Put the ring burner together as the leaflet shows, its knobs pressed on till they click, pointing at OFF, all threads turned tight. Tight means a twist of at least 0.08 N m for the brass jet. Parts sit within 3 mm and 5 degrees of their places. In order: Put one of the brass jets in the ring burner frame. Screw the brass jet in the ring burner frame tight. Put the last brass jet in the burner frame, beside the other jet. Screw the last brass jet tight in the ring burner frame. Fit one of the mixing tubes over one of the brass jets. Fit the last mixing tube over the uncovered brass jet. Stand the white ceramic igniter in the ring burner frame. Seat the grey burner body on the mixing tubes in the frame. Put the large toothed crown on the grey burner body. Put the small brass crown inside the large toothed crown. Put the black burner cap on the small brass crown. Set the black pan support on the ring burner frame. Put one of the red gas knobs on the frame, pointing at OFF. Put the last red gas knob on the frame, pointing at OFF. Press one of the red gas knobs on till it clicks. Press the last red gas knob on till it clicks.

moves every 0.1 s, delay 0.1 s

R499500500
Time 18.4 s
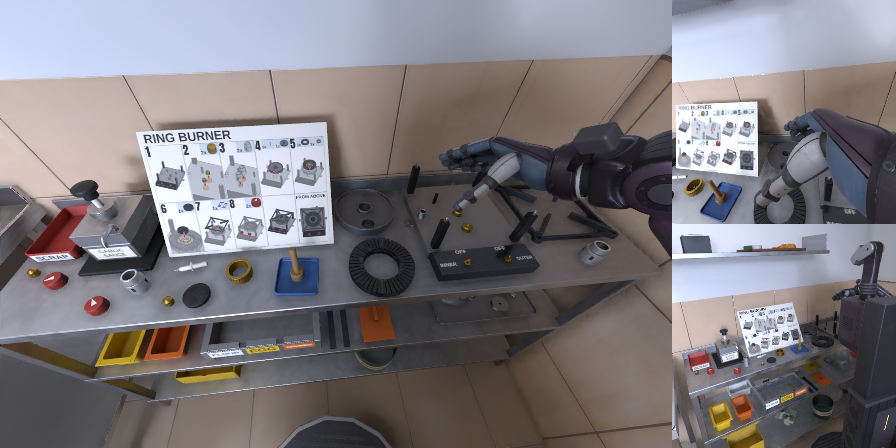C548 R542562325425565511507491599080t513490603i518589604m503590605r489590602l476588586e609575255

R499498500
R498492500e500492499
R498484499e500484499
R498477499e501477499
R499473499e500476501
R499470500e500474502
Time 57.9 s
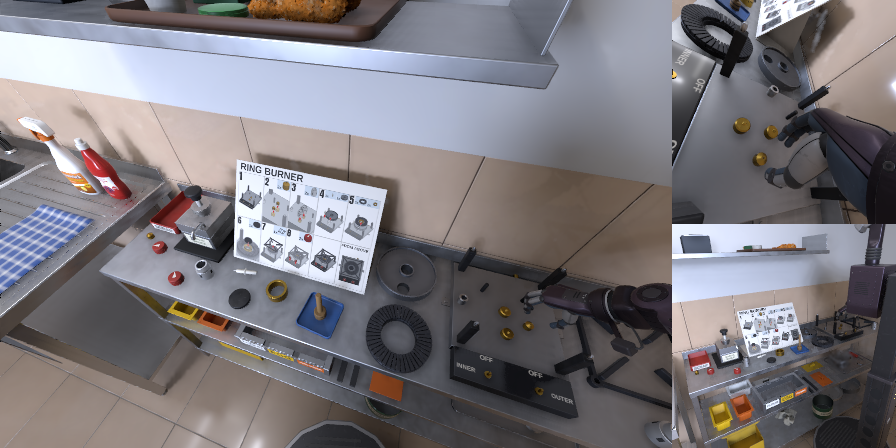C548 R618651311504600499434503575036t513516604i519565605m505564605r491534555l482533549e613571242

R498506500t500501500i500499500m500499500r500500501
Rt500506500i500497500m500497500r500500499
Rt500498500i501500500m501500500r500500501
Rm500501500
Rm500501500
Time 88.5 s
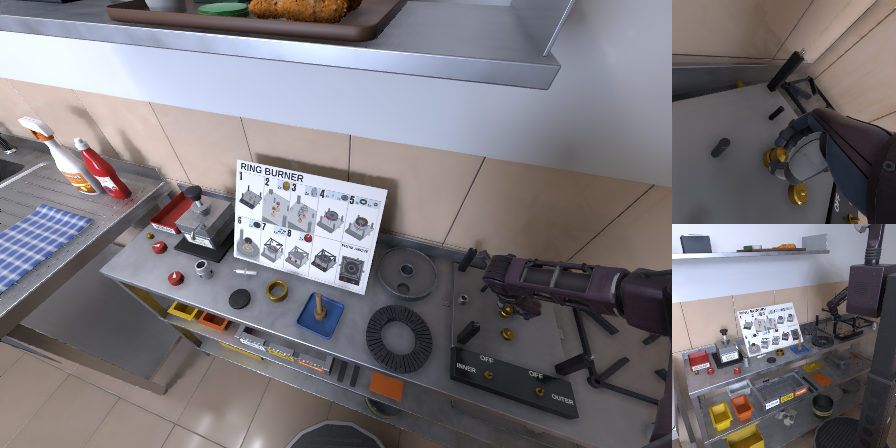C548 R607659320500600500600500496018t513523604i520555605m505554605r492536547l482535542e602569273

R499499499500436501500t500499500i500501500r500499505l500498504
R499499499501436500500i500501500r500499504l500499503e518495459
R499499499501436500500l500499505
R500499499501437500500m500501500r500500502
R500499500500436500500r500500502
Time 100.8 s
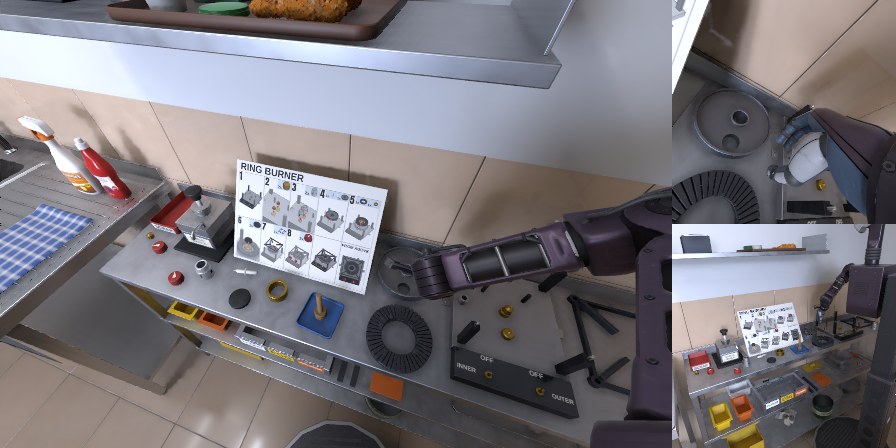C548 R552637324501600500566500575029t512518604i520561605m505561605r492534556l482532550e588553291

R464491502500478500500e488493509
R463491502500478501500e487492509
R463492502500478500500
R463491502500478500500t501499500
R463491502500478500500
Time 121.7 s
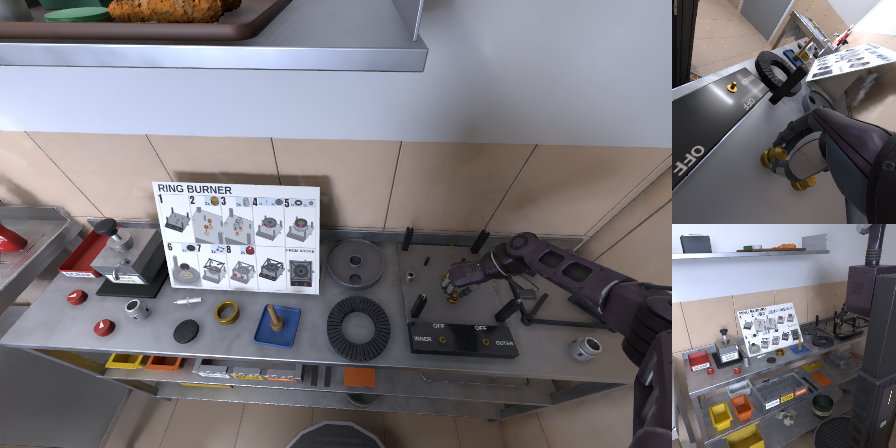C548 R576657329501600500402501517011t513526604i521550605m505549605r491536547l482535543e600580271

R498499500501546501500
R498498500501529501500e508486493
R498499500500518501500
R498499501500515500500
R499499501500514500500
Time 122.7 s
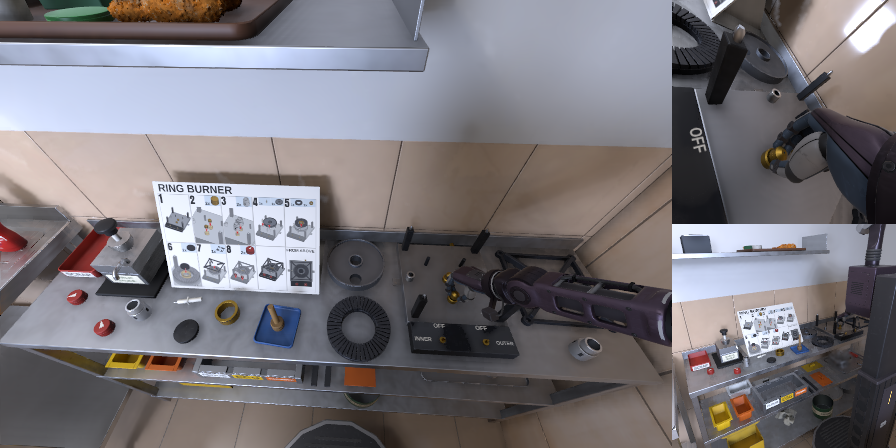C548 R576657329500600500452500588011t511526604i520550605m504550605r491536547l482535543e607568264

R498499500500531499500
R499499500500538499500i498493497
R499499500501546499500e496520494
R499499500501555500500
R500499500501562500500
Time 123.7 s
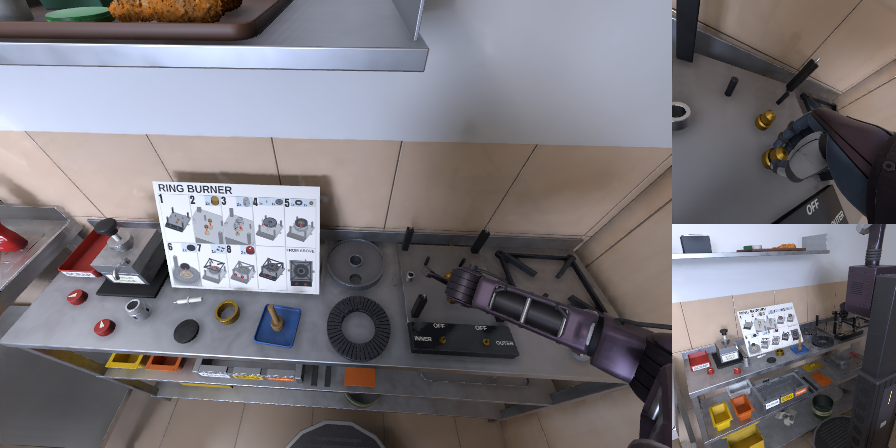C548 R575657329499600501577500564011t511527604i520550605m504551606r491536547l482535543e599587267

R500499499499526499500t505512496m501492496e481464543
R500499499499528499500e478471538
R500499499499530499500t505510497m500493497e476478533
R500498500499524499500t502505499i499496499m499497499
R499498500499514499500t499500500i500501500m499501500e489493512
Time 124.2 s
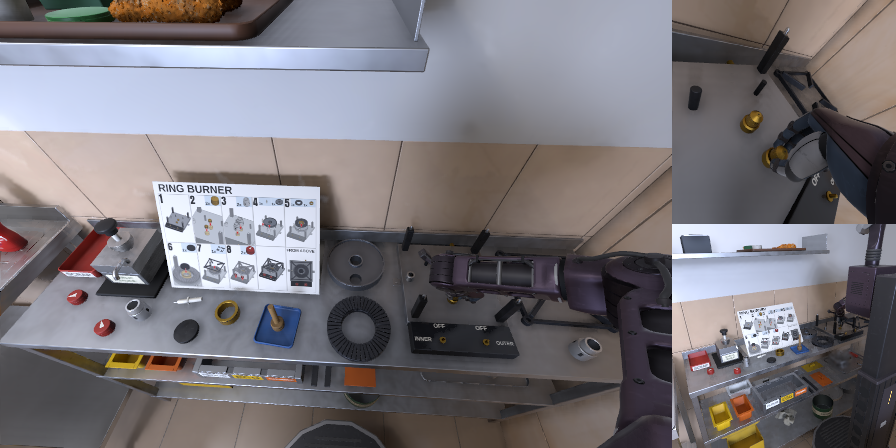C548 R576658329499600501595500530011t512527604i520551605m505551605r491536547l482535543e591572285

Rt499498500i500503500m500503500
Rt500496500i500504500m500504500
Rt500497500i500503500m500503500
Rt500499500i500503500m500503500
Rr500499504l500500502
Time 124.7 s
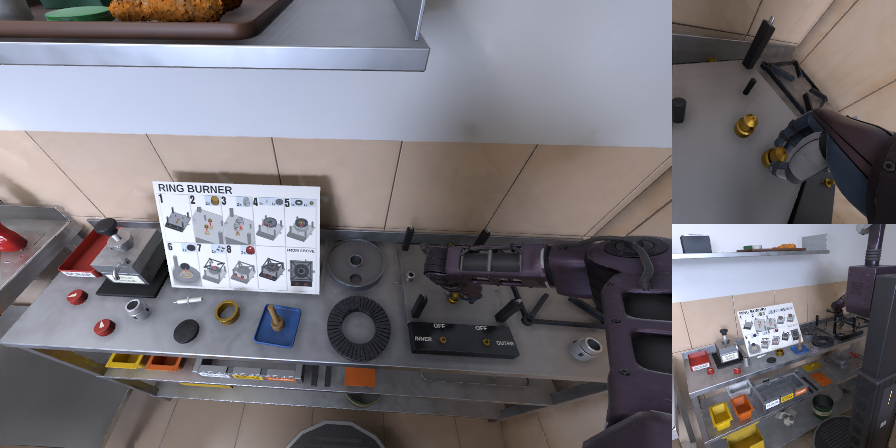C548 R576657329500600500599500513019t512523604i520555605m504555605r491536547l482535543e588570289

Rt501500500m501501500r500499503l500498504
Rt501499500r500498506l501497504
R499499499r500499504l501498504e499496502
R498499499500494500500r500499504l500500502e500496501
R498499500500486500500l500500502
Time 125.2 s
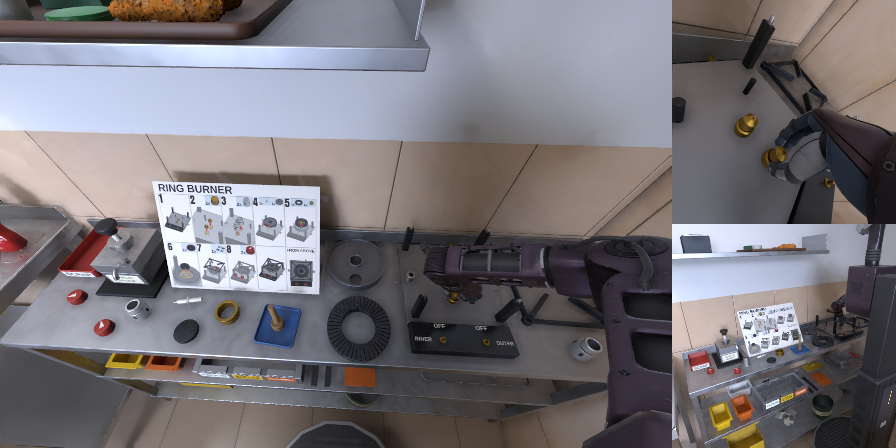C548 R576657329500600500599500513021t512522604i520556605m505556605r492534553l482533548e588570289

R499499500500472500500
R500499499500458500500
R499500498500448500500l500500501e529497471
R499500498500444500500e535506458
R499499499500443500500e533506456
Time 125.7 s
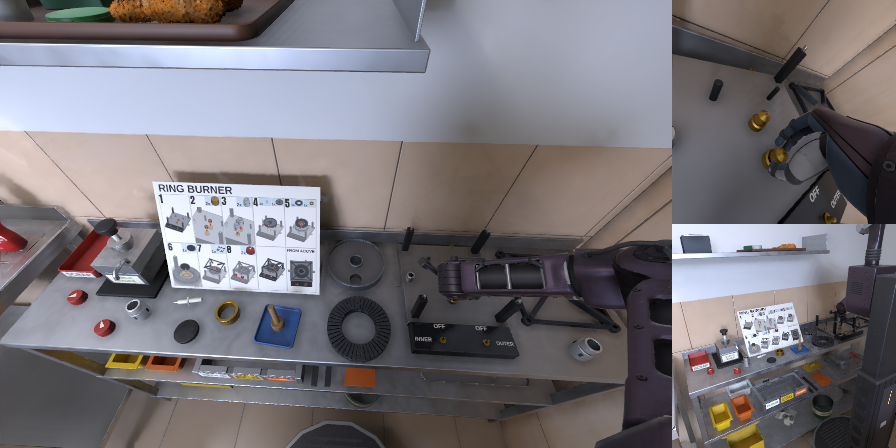C548 R576657329500600500581500559021t512522604i520556605m505556605r492533555l482533550e595568283

R500498499501444500500e528501459
R499499500501443500500
R499500500500443501500e512486484
R499499500500443501500
R499499500500443501500
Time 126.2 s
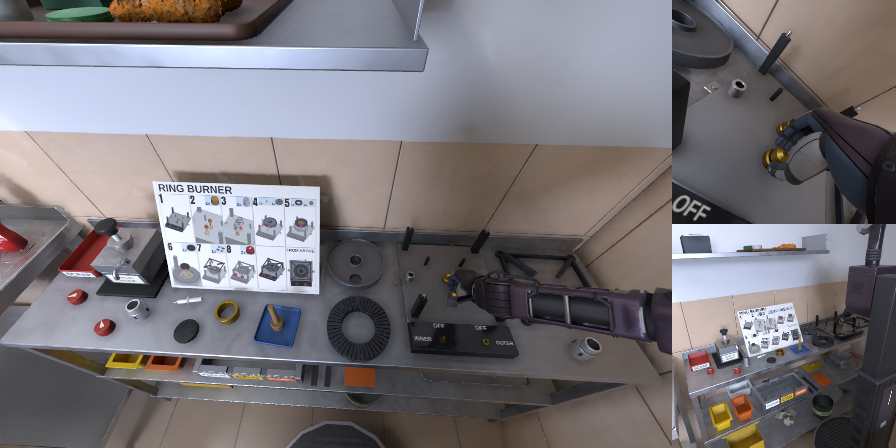C548 R575657329501600500502500600021t512522604i520556605m505556605r492533555l482533550e606567268

R500499500501444500500
R500498501501444500500e486492523
R499498501500443500500e486506519
R498500498498443500500e487520513
R499500498499443500500e484529515
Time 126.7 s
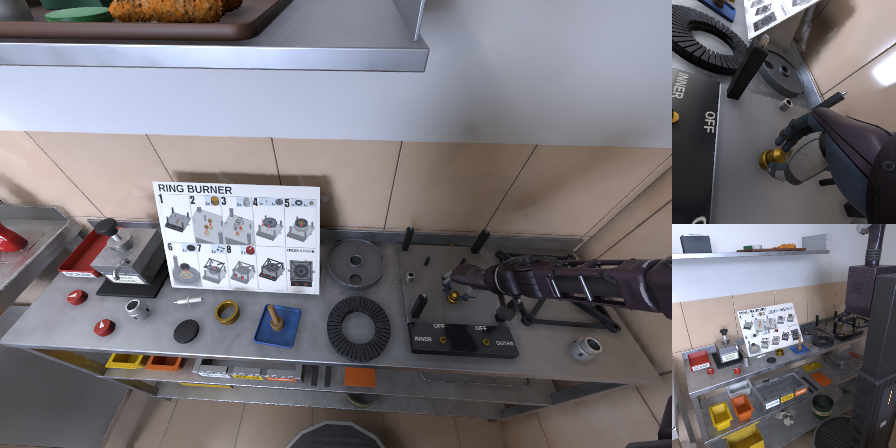C548 R575657329500600502421499562022t513521604i520556605m505556605r492533555l482533550e602561276

R499500497499444500500i500498500m500497500e479531518
R499499498499451500500i500495500m500495500
R499499498499459499500m500494500
R498499499499473500500i500499500m500499500
Rt500506499i499499499m500498499l501500499
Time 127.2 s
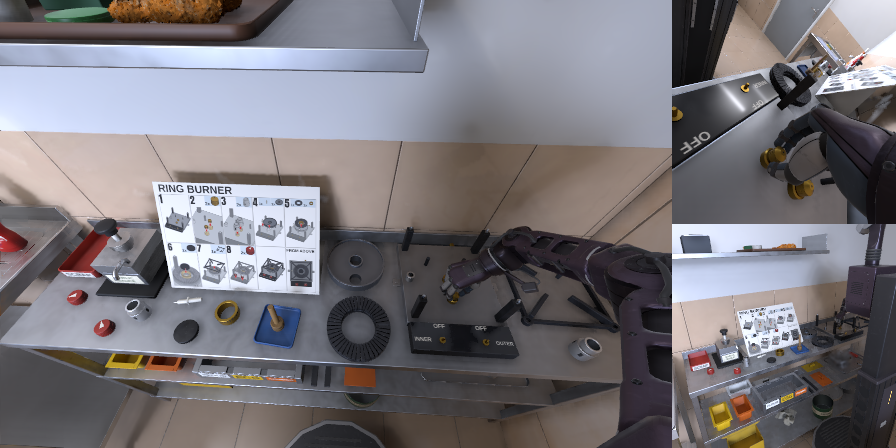C548 R576657329500600500402500482018t513522604i520553605m505552606r492533555l482533550e592573284

R499499499500497500500t501512498i499496499m500496498r500500498l501500498
Rt501516496i499494498m500493497
Ri499494498r500500497l501500498
R498499498500504500500t502515495i499492497m499493497l500500498
R498499498500514500500t502514495r500500498
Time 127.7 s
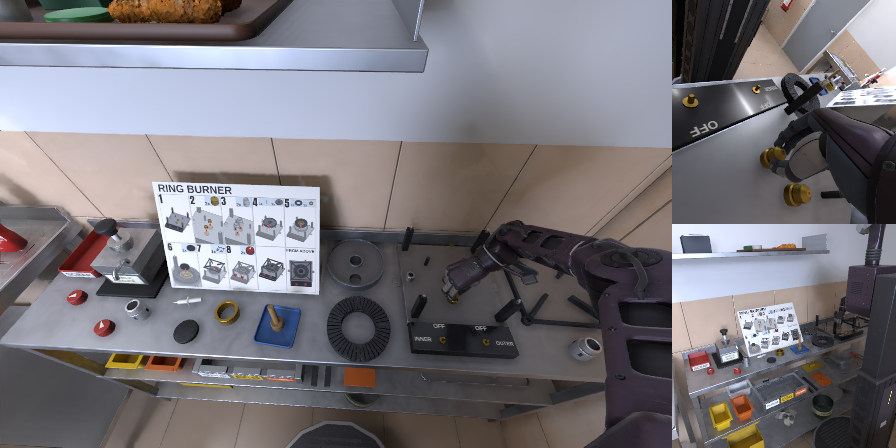C548 R576657329500600500404500471012t512526604i520552605m505550605r492533553l483533548e589574287

R499499498500528500500i499493498m500494497r500500498l500500498
R499500499500544500500t502515495i499493498r500500498
R499499499500556500500
R498499498500562500500t503516495r500500498l500501498
R498499498500564500500
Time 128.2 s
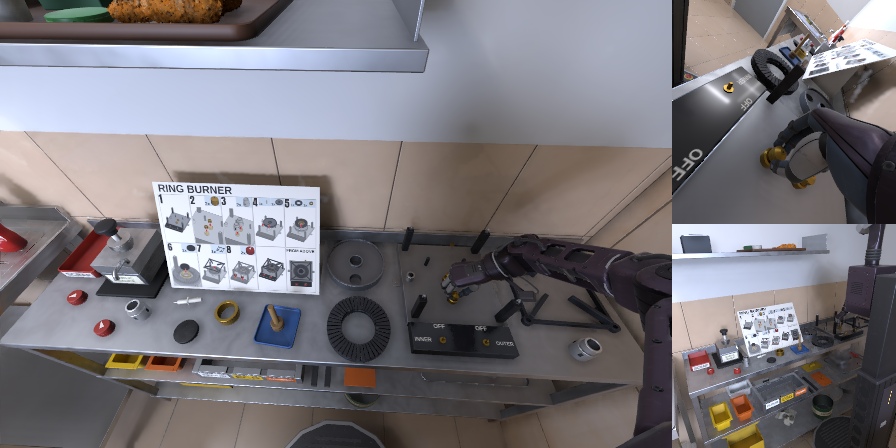C548 R576657329500600500401500512011t512526604i520551605m505549604r492533550l482533546e599569278

R497499499500564501500
R496499500501564501500e501477503
R497498500501564501500t505516495i498493498r500501499l500501499e499487504
R498499500500565500500e499504501
R498499499499564500500t507518494i499495498r500501499e501523494
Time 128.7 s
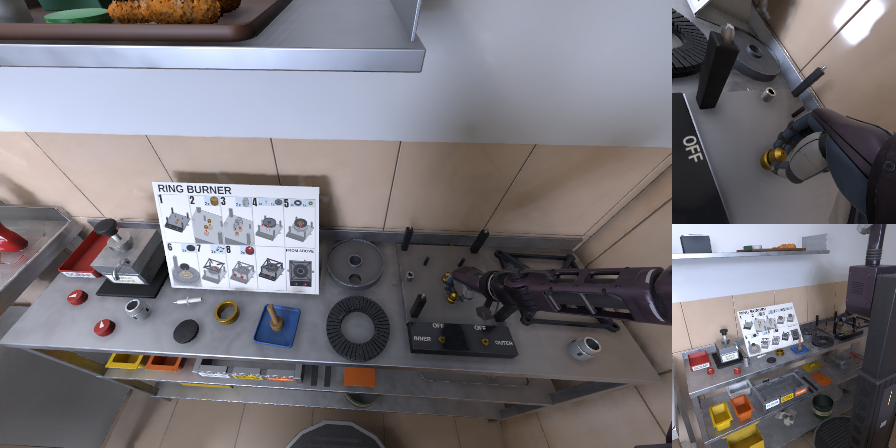C548 R575657330499600501468499595011t510525604i520549604m506549604r492533548l482534544e603560273

R498499499499563499500e497533496
R498499499499564500500
R497499499500563500500e480523521
R497500500500564500500i498493497m499493497r500501500e472512533
R497500500500560500500e468501538
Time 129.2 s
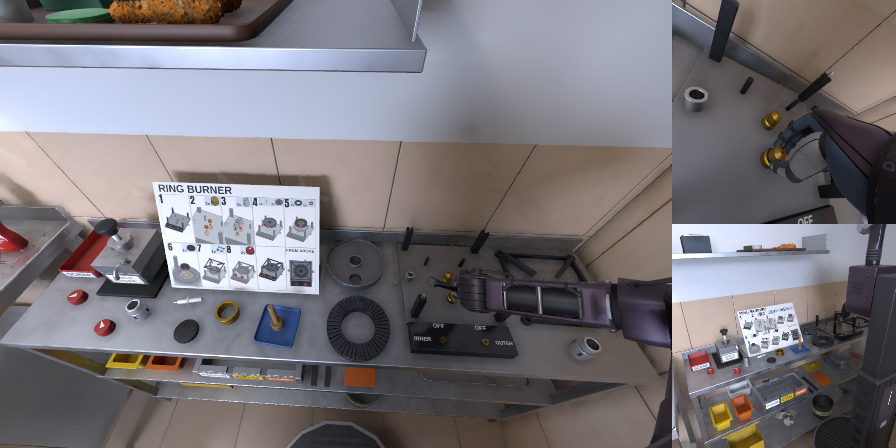C548 R576657329500600500565500576012t512526604i520551605m506550604r492534548l482535543e600571275

R497499501500551499500e470495534
R498499501500537499500t503510497i499494498m500495498e476492526
R498499501500517499500t500502500i500498500m500499500
R498499501500501500500t500498500i500501500m500502500
R498499501500488500500t500496500i500503500m500504500
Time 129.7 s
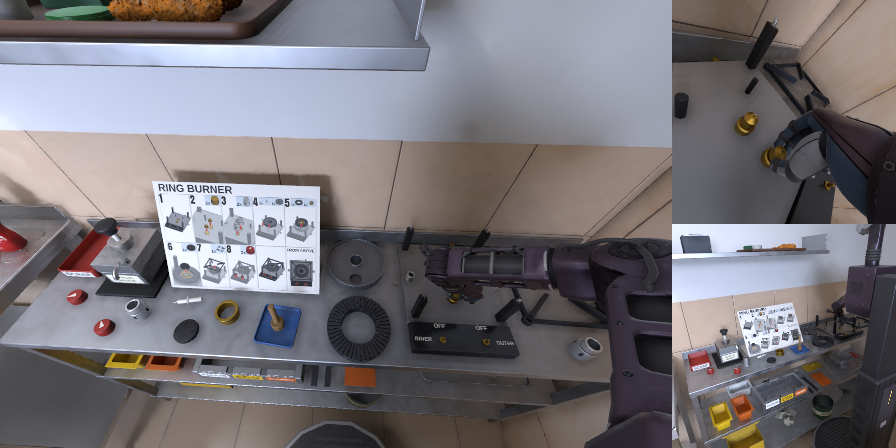C548 R576657329500600500599500516012t512526604i520552605m505550605r492535548l482535543e589570288

R499500501500477500500
R499500500500460500500t500498500
R499500499500446500500e529494471
R499499498500438501500m500501500r500500501l500500501e536501457
R499499498500437500500i500501500m500502500e534503454
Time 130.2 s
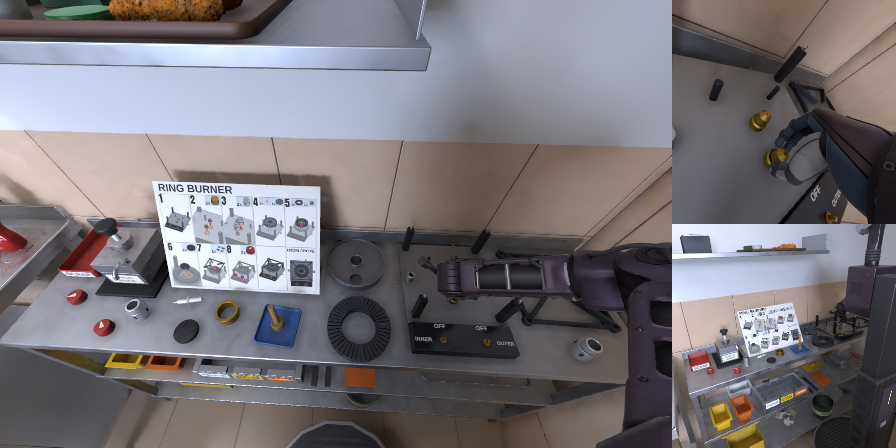C548 R576657329500600500581500559019t512523604i520555605m505554605r492535548l482535543e595568282

R500499499501436500500r500500502l501498502
R499499499501436500500t501500500r500498503l501498503
R499499500501436500500r500499505l500499502e509480491
R499499500500436500500l500500502
R500499500500436501500r500500503
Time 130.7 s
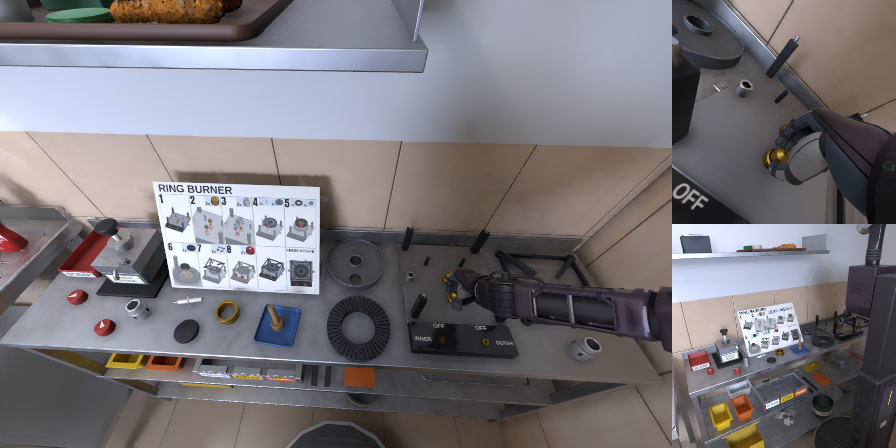C548 R575657329501600500491500600021t512523604i520556605m505556605r492534551l482533546e606566268

R500498501500436501500t500499501l500500501e485492525
R499498500500436501500i500501501r500500502l500500501e484507522
R499499499499437500500l500500501e483521519
R499500498499436499500l500500503e480531518
R500500498499441499500t500502500i500494500m500496501e476532520
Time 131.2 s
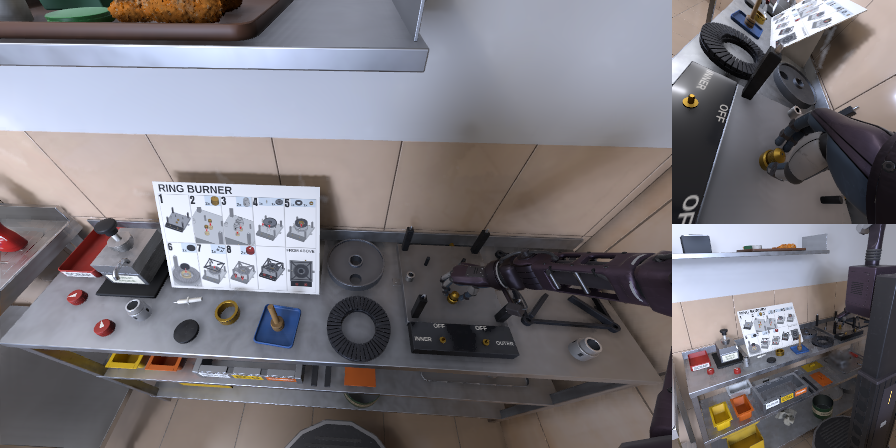C548 R575657329500600501409499542023t513521605i520557606m505556605r492534555l482533548e600564278

R500500497499450499500i500493500
R499499498499465500500m500495500
R498499499499481500500t500506499i499497499m500499499
Rt501511497i499496498m500497498r500500498l501500498
R499499499500499500500t501517495i499493497m500495497
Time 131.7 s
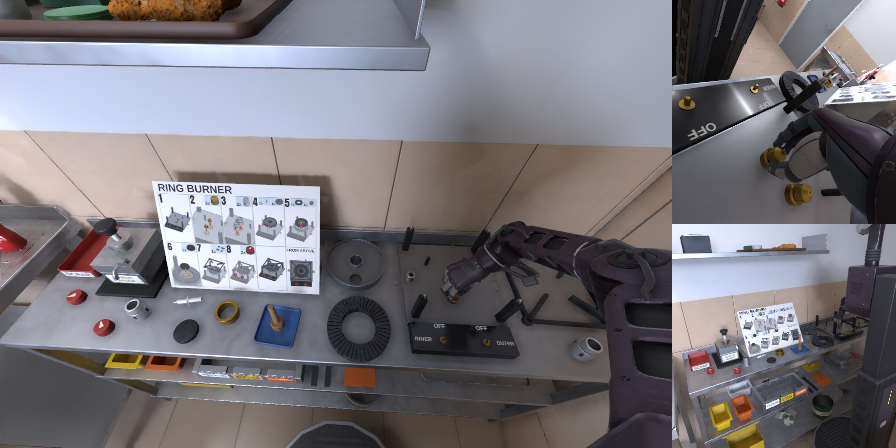C548 R576657329500600500403500474016t513523605i520552606m505552605r492534555l482533550e590573286

Rt501513496m500497498r500500497
Rm500497499l500500498
R498499498500508500500m500497499r500500498
R498499498500520500500r500500498l500500498
R498499498500537500500t501513496i498492498m500496499r500500498l501500498
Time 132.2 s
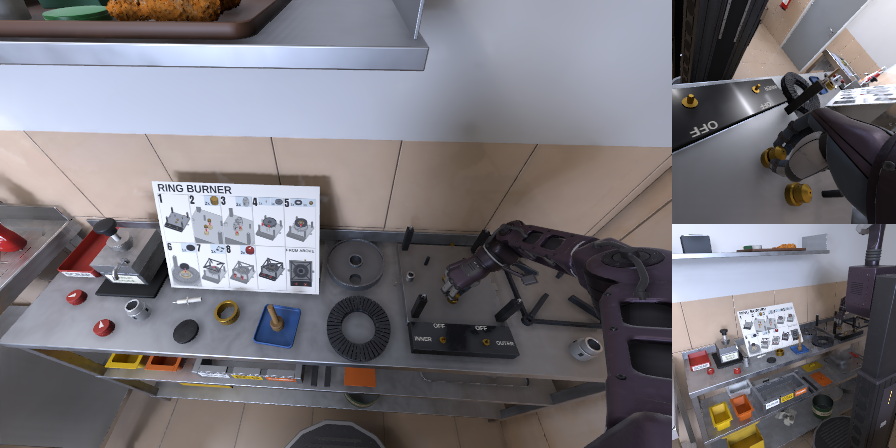C548 R576657329500600500403500474012t513526604i520551605m505550604r492534552l482533547e590573286

R498499499500551500500t503515495i498492497r500500498
R498498499501560500500t504517494i498492497m500495498r500500498l500500498
R498498499501563500500r499500498
R498498500501564500500l500500498
R496498500500564501500r500501499l500501499
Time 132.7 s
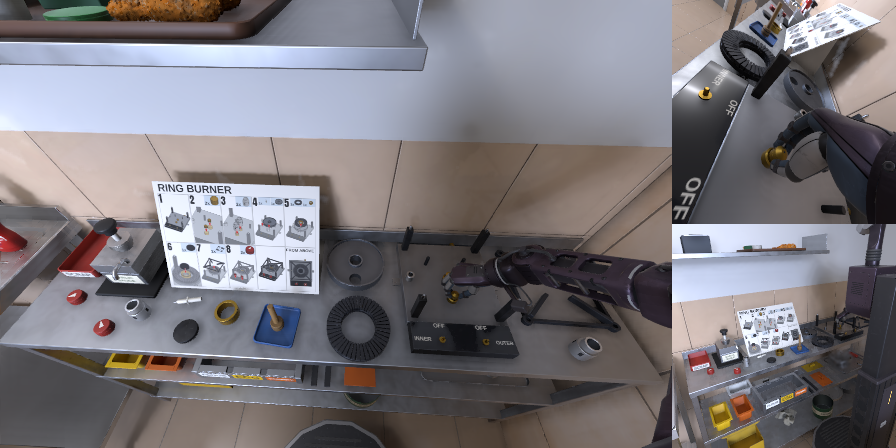C548 R575657329501600500408501540011t511526604i520550605m505550604r492534550l483533545e602567273

R497497501501563501500e499480505
R497498501501560501500
R498498500500560499500t506519494r500501499l500501499e501513496
R498499500500560499500e501527493
R499498499499562500500e496535497
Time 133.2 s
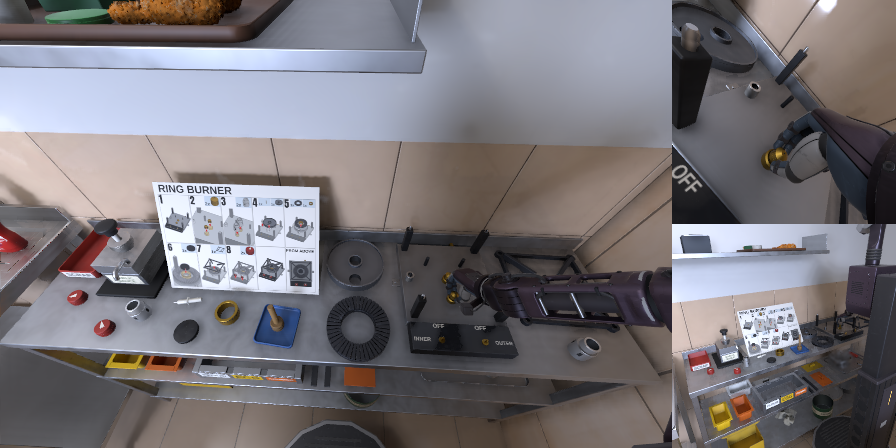C548 R575658329499600501486499599012t510525604i520549605m505550604r492534548l482534544e603562273

R499499499499563500500
R498499500500564500500m500494497r499501499e477520525
R497499500500564500500e471512533
R497499501500558499500e469502535
R498499501500547499500e471493533
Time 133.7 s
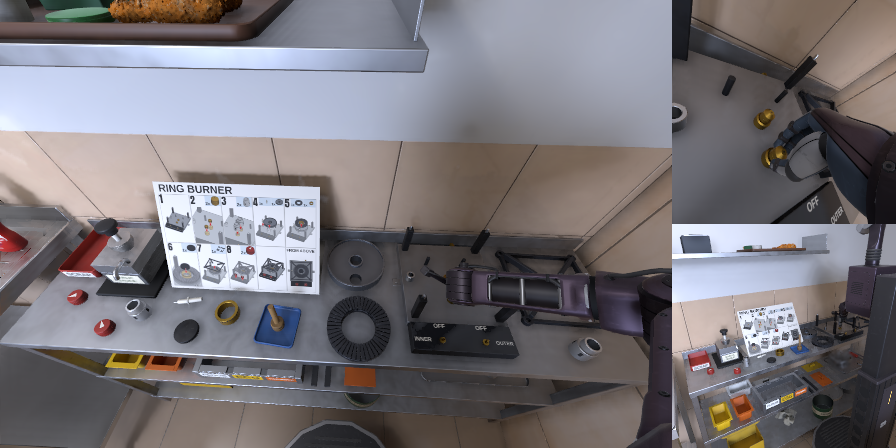C548 R576658329500600500582500557011t512527604i520551605m505551604r491536547l482535543e597573279

R498498501500529499500t502508498i499495499m500496499e479489524
R498498501500511500500t500499500i500499500m500499500
R499499500500496500500t500498500i500502500m500502500
R499499500500486500500t500496500i500504500m500504500
R499499500500473500500
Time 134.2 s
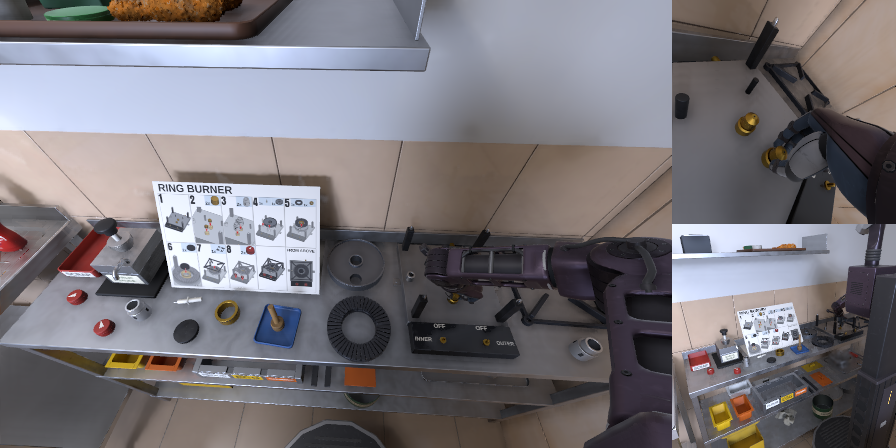C548 R576657329500600500598500519014t512525604i520552606m505552605r491536547l482535543e589570288

R499500500500456500500m500502500
R498500499500443500500r500499503l500499503e531497467
R499500498500437500500m500501500e535501457
R500499499501436500500t501499500r500499506l500499505e533502454
R500499499501436500500i500501500r500500504
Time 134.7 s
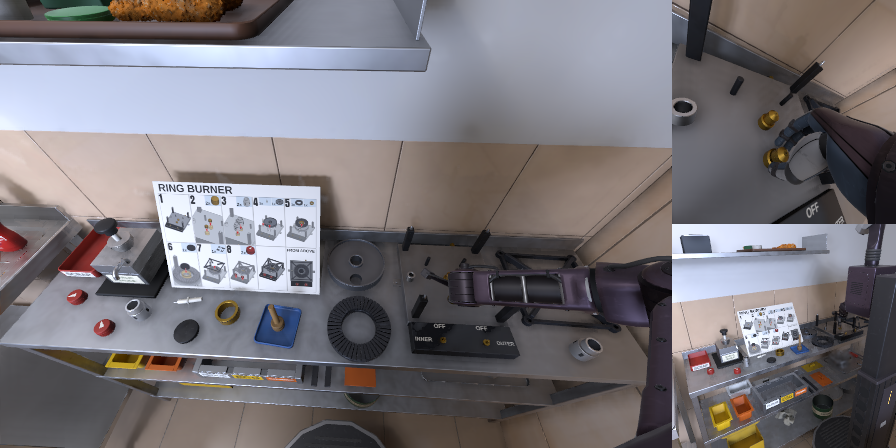C548 R576657329500600499571500571020t512523604i520556606m505555605r491535548l482534544e600569277

R499499500501436500500r500500502
R499499500500436500500r500500502l500500501
R499499500500437501500l501500501
R499498501500436501500m500501501e487480525
R500498502501436501500r500500501
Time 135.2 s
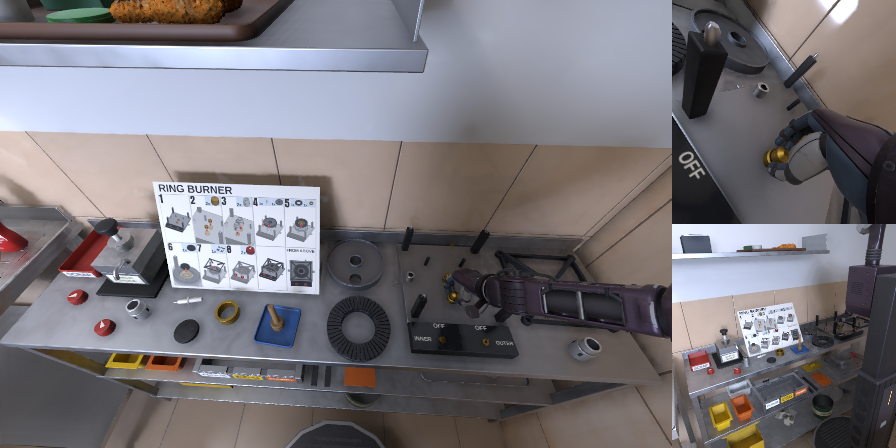C548 R575658329501600500465500594022t513522604i520557606m505556605r491535554l482534548e605563270

R500499499499436499500l500500501e484510521
R499499499499437500500t500501500e483525518
R500500498499437499500r500499501l500499501e479533518
R500500498499444500500t499500500i500494500m500494500
R499500498499454500500
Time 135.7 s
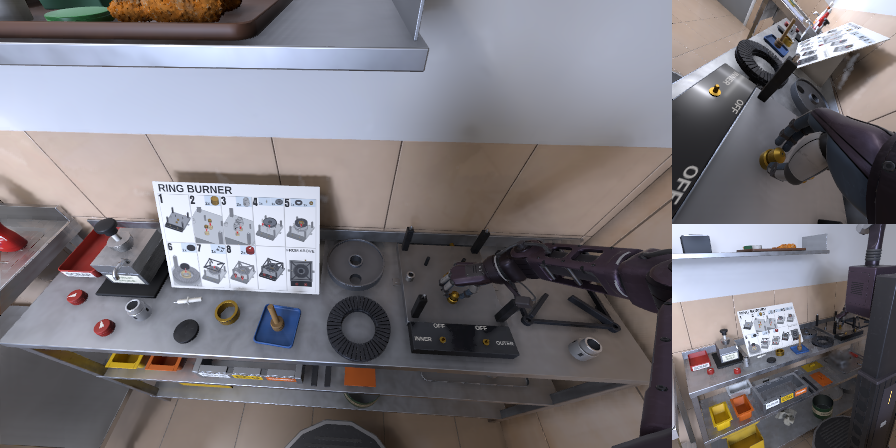C548 R575657329500600501401500517023t513522604i520557606m505557606r491534555l482533550e597568280

R498499499499470500500t500499500i500494500m500494500
R498499499500485500500t501507499i499498499m500498499
R499499498500495500500t501513497i499495498m500497498r500500498l501500498
Rt502519495i498493497m500494497
Rt501512497i499494498m500496498r500500497
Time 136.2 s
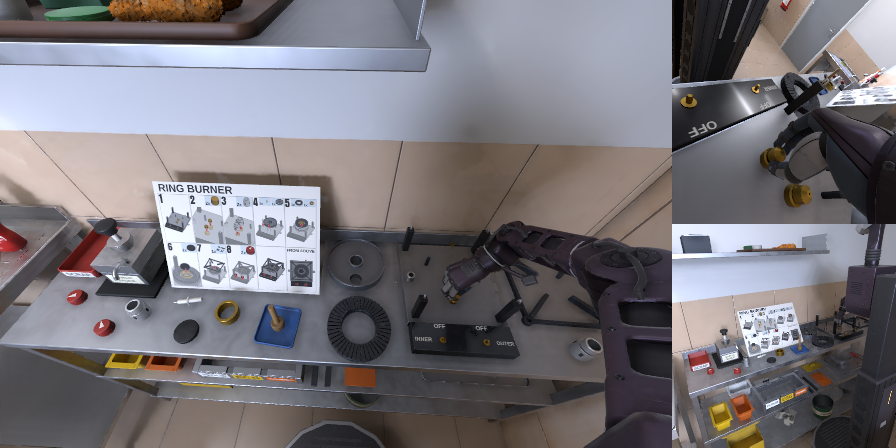C548 R576657329500600500404500471014t513525604i520551605m505551605r491534555l482533550e589574287

R498499499500502499500i499493498l501500498
R498499499500512499500m500496498r500500498
R499499499500525500500r500500498l500500498
R499499499500541500500i499494498r500500498l500500498
R499499499500554500500t503511497r500500498
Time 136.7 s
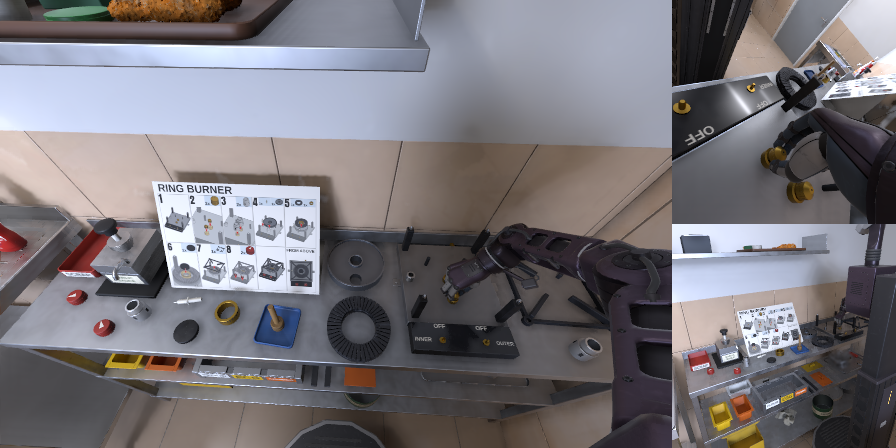C548 R576657329500600500401500485012t512526604i520551605m505550604r492533552l483533547e592572284

R498499499500561500500t503512496r500500498l500501498
R498499499501563501500t503513496i499494498m499495498r500501498
R497499499501563501500t504515495i498493497
R497498500501563501500t504517494i498492497m500494497r500501499l500501499
R497498501501562500500r500501499e498482506
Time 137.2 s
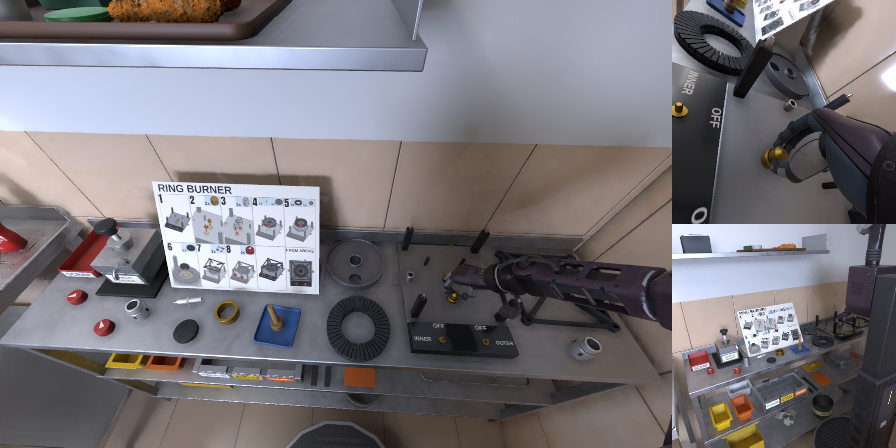C548 R575657329500600500430500572012t511526604i520550605m505550604r492534549l482534544e604564272

R498498500500561500500l500501499e498500503
R498499500499561499500t505519494i499494498e501518495
R498499499499562499500e499532494
R498499499499563499500t506518494r500501499
R498499499500564500500
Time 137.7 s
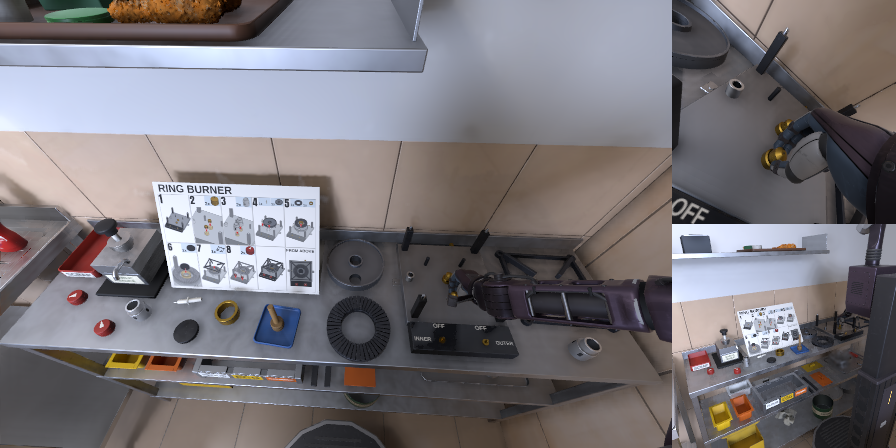C548 R576657329500600500523500597012t511526604i520550605m506550604r492535548l482535543e603566272

R498499500500564500500e474517529
R497499500500562500500i499491497m499493497e470508534
R497499501500553500500e469499535
R497499501500540499500t503513496i499492498m499494498e473492530
Rt501505499i499497499m500498499
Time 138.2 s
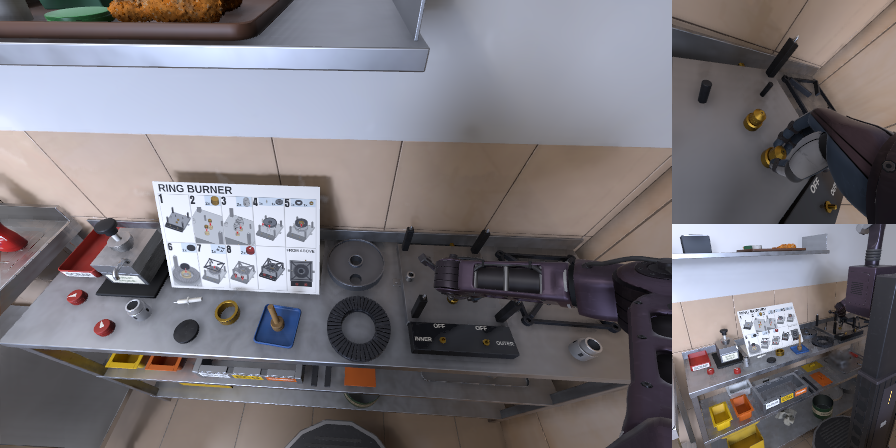C548 R576657328500600500594500534011t513527604i521551605m505550604r492536547l482535543e593573283

R498499501500505500500t500499500i499501500m501501500
R498500501500491500500t500497500i499503500m501503500
R498500501500482500500t500496500i500504500m501504500e506493496
R499499501500465500500
R499499500500450500500t500499500e525493476
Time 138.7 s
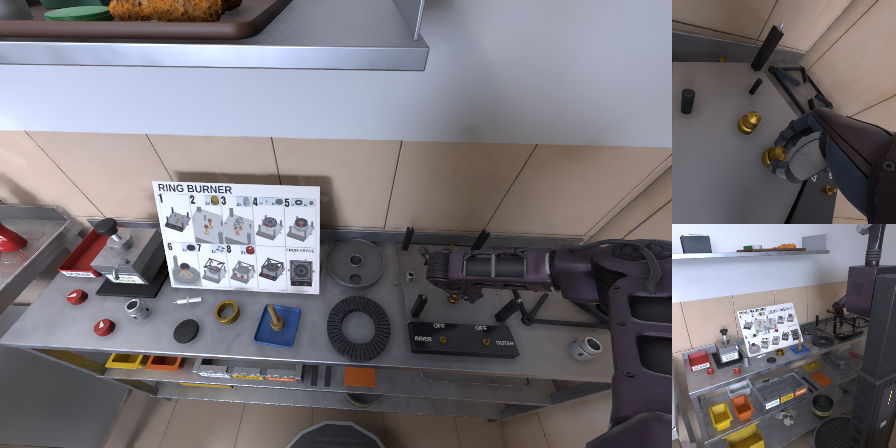C548 R576657329500600500596500527017t512524604i520554606m506554605r492536547l482535543e590570287

R499500498500440500500i500501500e535501460
R499500498500437500500r500500503l500500501e535503455
R500499499500436500500m499501500r500499503l500498504e530500457
R499499500501436500500t500499501r500497504
R499499500501436500500r500499505l500499502e511483487
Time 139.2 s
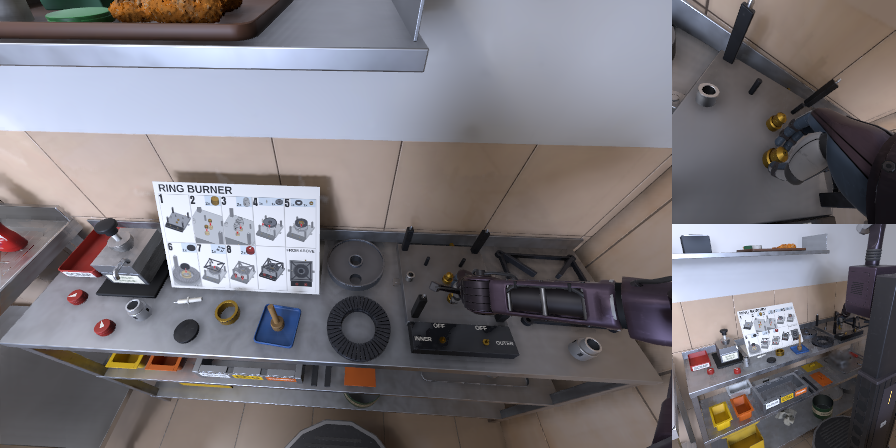C548 R575658329500600499538501592020t512523604i520556606m506555605r492535549l482534544e603569272

R499499500501436501500l501500501
R500499500500436500500m500501501l501500501
R500499501500436500500r500500502
R499498501500436500500l500500501e483501526
R498498500499436500500l500500501e484517519
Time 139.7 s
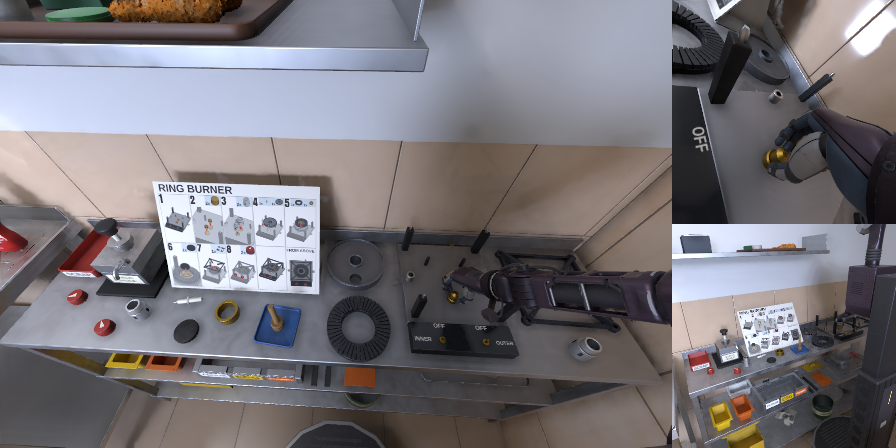C548 R575658329501600501440500580022t512522605i520556606m505557605r492534554l482533547e603561274

R499499498499436500500l500500501e483530515
R500500498499438500500t500503499i500494500m500495500l500500502e476533519
R500501498499447500500m500494500
R499500498499460500500m500494500
R498499498499476500500t501506499i499498499m500499499
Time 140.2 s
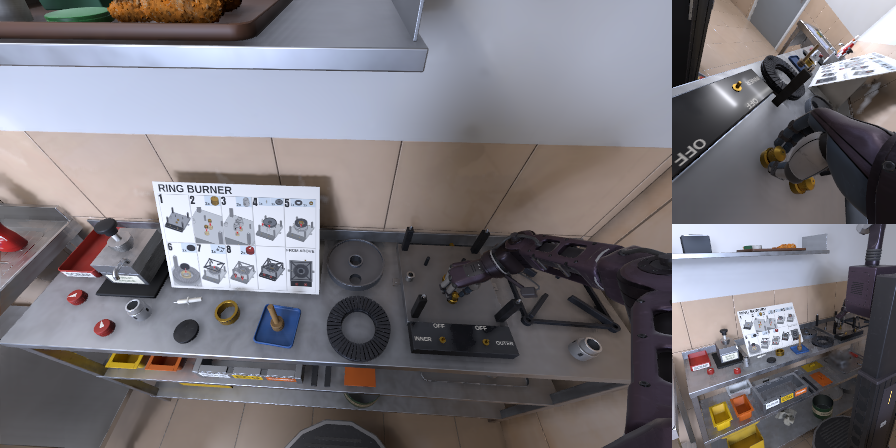C548 R576657329500600501400500492017t512523605i520553606m505553606r492534555l482533549e593572283

Rt501512497i499496498m500498498r500500498l500500498
Rl501500498
Rm500497498r500500497
R498499499t501511497i499494498m500496498l501500498
Rt502513496r500500498
